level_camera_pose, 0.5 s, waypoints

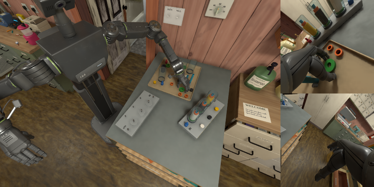R -401 477 111, 0 100 0, 75 0 -67, 81, tips 13 -10 103, 18 89 104, 3 90 105, -11 90 102, -24 88 86. L 287 775 583, 0 100 0, -75 0 66, 52, tips 13 -7 104, 20 -71 106, 5 -72 105, -8 -34 55, -18 -33 50. Base. Camera 1651, -3 81 58, 100 4 0
R400619278500600500575500433081t500500500i500500500m500500500r500500500l500500500 L572694396500600500425500566052t500500500i500500500m500500500r500500500l500500500 B500500500

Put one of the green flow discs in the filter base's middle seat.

L572694396500600500425500566039t500493500i500506500m500507500
